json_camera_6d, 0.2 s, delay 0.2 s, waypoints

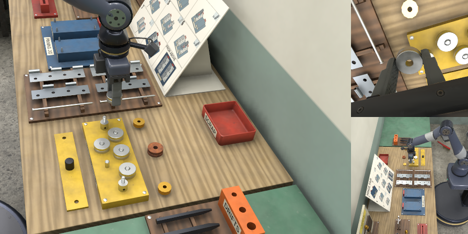R -149 -54 1024, -10 76 64, 32 63 -71, 37. Base. Camera 719, 10 -77 -64
{"arm": {"position": [-0.149, -0.054, 1.024], "rotation": [0.941, -0.134, 0.310, 0.322, 0.630, -0.706], "gripper": 0.037}, "base": [0.000, 0.000, 0.000]}

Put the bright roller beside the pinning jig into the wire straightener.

{"arm": {"position": [-0.150, -0.018, 0.981], "rotation": [0.944, -0.127, 0.305, 0.314, 0.629, -0.711], "gripper": 0.028}, "base": [0.000, 0.000, 0.001]}
